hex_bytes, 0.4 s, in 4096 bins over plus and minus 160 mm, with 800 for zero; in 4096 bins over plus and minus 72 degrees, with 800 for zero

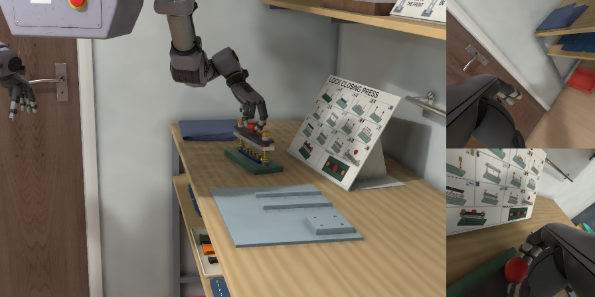R 99 461 1936, 0 100 -1, 73 0 -68, 34, tips 14 24 124, 23 75 125, 5 73 125, -12 43 56, -28 40 51. L -607 415 1860, 0 100 0, -21 0 -98, 96, tips 15 12 123, 26 -105 124, 5 -106 125, -16 -106 122, -40 -102 103. Base. Camera 589, 0 27 96, 100 -1 0

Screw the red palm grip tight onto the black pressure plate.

7DA7EC82880C7F77FACBD800800800800800800800800800800800800800800800800800800800800800000800800800800800800800800800800800800800800800800800800
